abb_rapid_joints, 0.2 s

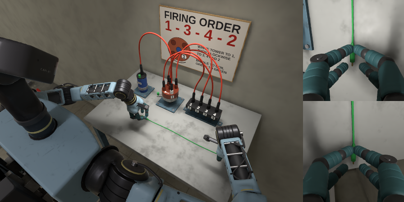R joints 41 82 -55 113 64 -69 33, 458 -399 47, 28 -9 -96, 96 4 28, 0, tips 18 -6 130, 19 7 130, -19 18 131, -19 -18 131. L joints 46 28 -62 112 44 -91 68, 449 33 47, 27 -17 -95, -96 -2 -27, 0, tips 18 6 130, 19 -7 130, -19 -17 131, -19 18 131. Torso joints 729. Base. Camera -8 -402 799, 54 44 -72, 57 -82 -7
T_ROB_R: MoveAbsJ [40.6,81.6,-55.2,112.9,64.5,-68.5,32.7], vmax, fine, tool0;
T_ROB_R: g_MoveTo 0.0;
T_ROB_R: Set_thumb [18.4,-6.5,130.1];
T_ROB_R: Set_index [18.6,7.1,129.9];
T_ROB_R: Set_middle [-18.6,17.8,131.0];
T_ROB_R: Set_ring [-18.6,-17.7,130.7];
T_ROB_L: MoveAbsJ [46.0,27.8,-62.5,111.8,43.9,-90.6,67.7], vmax, fine, tool0;
T_ROB_L: g_MoveTo 0.0;
T_ROB_L: Set_thumb [18.4,6.5,130.2];
T_ROB_L: Set_index [18.6,-7.2,130.3];
T_ROB_L: Set_middle [-18.6,-17.2,131.4];
T_ROB_L: Set_ring [-18.6,18.0,131.4];
Set_torso [728.9];
Set_base [0.0,0.0,0.0];

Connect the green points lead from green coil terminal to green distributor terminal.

T_ROB_R: MoveAbsJ [43.8,73.6,-54.5,101.7,70.6,-77.4,25.0], vmax, fine, tool0;
T_ROB_R: Set_thumb [18.4,-5.5,129.7];
T_ROB_R: Set_index [18.6,4.7,128.8];
T_ROB_R: Set_middle [-18.6,18.0,130.4];
T_ROB_R: Set_ring [-18.6,-18.0,130.8];
T_ROB_L: MoveAbsJ [50.3,20.3,-63.3,99.0,49.2,-96.4,64.2], vmax, fine, tool0;
T_ROB_L: Set_thumb [18.4,5.4,130.0];
T_ROB_L: Set_index [18.6,-4.7,129.5];
T_ROB_L: Set_middle [-18.6,-17.1,131.5];
Set_base [-0.1,0.0,0.0];
